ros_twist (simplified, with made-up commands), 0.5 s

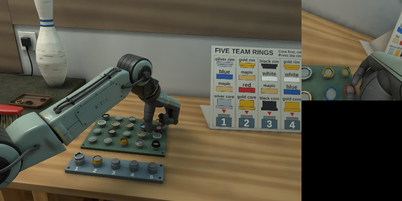R 506 -472 22, 0 0 -100, 64 -77 0, 9, tips 23 35 129, 24 74 130, 8 52 86, -13 49 76. Camera -110 -392 414, 90 -7 -42, -6 -100 4

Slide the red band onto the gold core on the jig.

twist: {linear: {x: 0.000, y: 0.000, z: 0.002}, angular: {x: 0.00, y: 0.00, z: 0.00}}
gripper: {position: 0.000}
thumb: {thumb_x: -0.001, thumb_y: 0.002, thumb_z: 0.000}
index: {index_x: 0.000, index_y: -0.002, index_z: 0.000}
middle: {middle_x: 0.000, middle_y: 0.001, middle_z: -0.013}
ring: {ring_x: 0.000, ring_y: 0.002, ring_z: -0.010}
